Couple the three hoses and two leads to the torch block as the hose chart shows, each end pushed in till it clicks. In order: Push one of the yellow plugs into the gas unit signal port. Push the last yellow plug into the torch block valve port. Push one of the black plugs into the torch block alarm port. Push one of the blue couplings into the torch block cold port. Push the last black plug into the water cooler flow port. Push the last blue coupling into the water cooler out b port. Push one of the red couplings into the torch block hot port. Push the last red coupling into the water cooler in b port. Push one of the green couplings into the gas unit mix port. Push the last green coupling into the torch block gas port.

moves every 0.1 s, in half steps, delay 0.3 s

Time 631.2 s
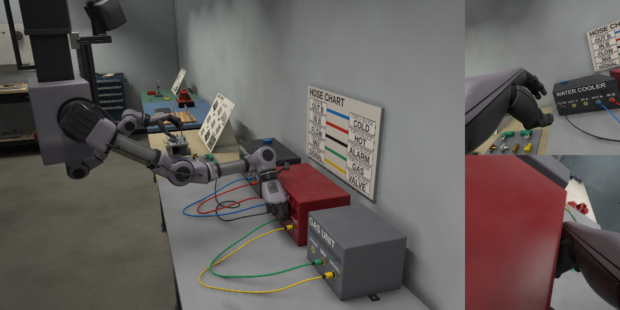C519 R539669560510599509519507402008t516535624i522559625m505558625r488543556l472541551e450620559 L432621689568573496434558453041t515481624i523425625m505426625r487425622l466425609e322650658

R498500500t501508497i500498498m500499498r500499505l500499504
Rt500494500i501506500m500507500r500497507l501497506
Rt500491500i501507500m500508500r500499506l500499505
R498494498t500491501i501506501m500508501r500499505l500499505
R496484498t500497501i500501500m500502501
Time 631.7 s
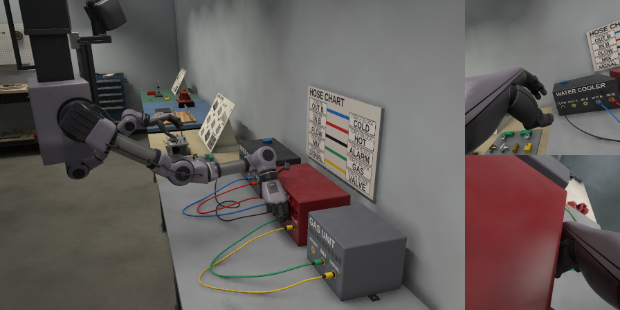C519 R539669560510599509518507402009t515535624i522560625m505559625r488543558l472540552e450620559 L432621689568573496434558453041t515481624i523425625m505426625r487425622l466425609e322650658

R488472497500500498500r500499502
R478464493502500496500m500498500
R459464491503500490500
R445466486503500486500
R433470482505500482500
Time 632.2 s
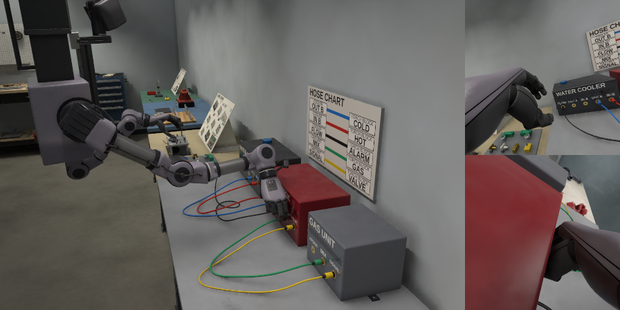C519 R538666559511599509518506402024t515527625i522566625m505566626r489540565l473538559e449622559 L432621689568573496434558453041t515481624i523425625m505426625r487425622l466425609e322650658

R433470482505500480500
R445476486503500484500
R463484490503500490500
R482492495
hold
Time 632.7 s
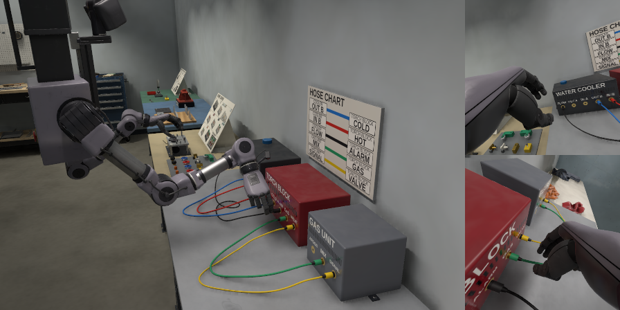C519 R524657556524596512520507402023t515528625i522565625m505566626r489540566l473538559e434637554 L432621689568573495434558453041t515481624i523425625m505426625r487425622l466425609e322649658

hold
hold
R494494498t500499500i500501500m500501500
R486486497t500496500i500505500m500505500
R476476494t500492500i501508500m500508500
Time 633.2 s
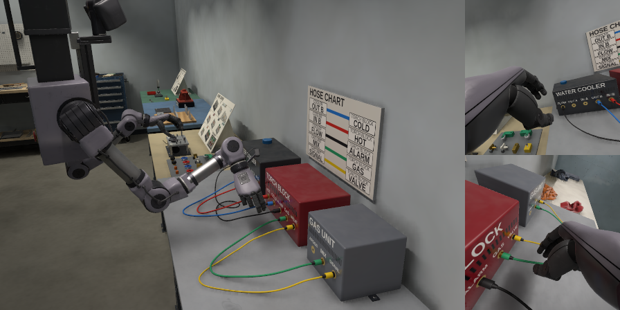C519 R519654555529595514520508402023t515528625i522565625m505566626r489540566l473538559e429641553 L432621689568573496434558453041t515481624i523425625m505426625r487425622l466425609e322650658

R467468490t500490500i501510500m500510500
R463464488t500489500i501511500m500510500
R461464489t500489500i501511500m500511500
R469472492t500489500i501510500m500511500
R480480493t500491500i501508500m500509500
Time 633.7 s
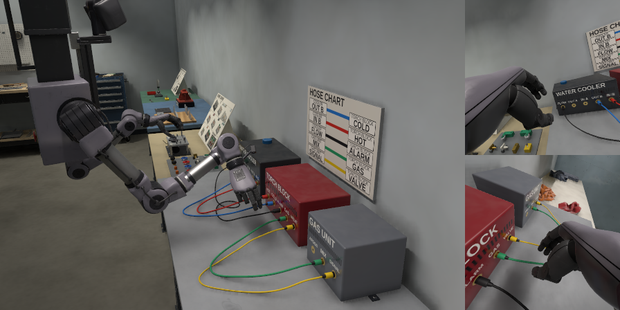C519 R515650554529595514520508402038t515520625i523574625m505574626r489540566l473538559e427642553 L432621689568573496434558453041t515481624i523425625m505426625r487425622l466425609e322650658

hold
hold
R500500500
hold
hold
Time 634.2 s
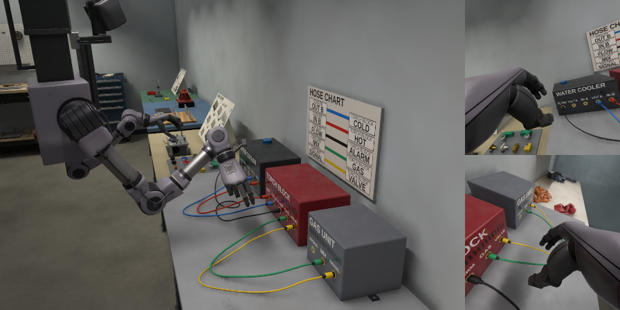C519 R508643552529595514520508402068t515505625i524588625m505589626r489540566l473538559e425643553 L432621689568573496434558453041t515481624i523425625m505426625r487425622l466425609e322649658

hold
hold
hold
hold
hold
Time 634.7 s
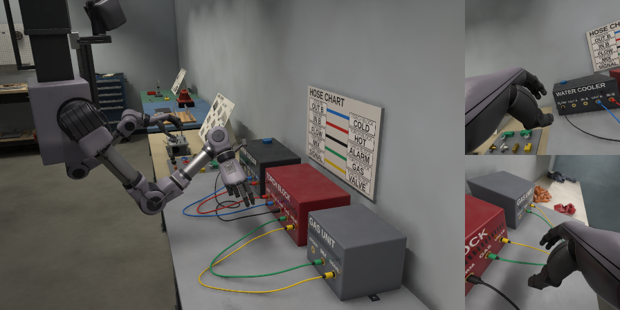C519 R508643552529595513520508402070t515504625i524589625m505589626r489540566l473538559e425643553 L432621689568573496434558453041t515481624i523425625m505426625r487425622l466425609e322650658

hold
hold
hold
hold
hold
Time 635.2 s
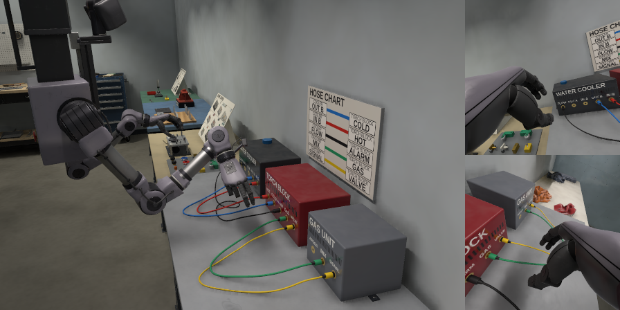C519 R508643552529595513520508402070t515504625i524589625m505589626r489540566l473538559e425643553 L432621689568573496434558453041t515481624i523425625m505426625r487425622l466425609e322650658

done
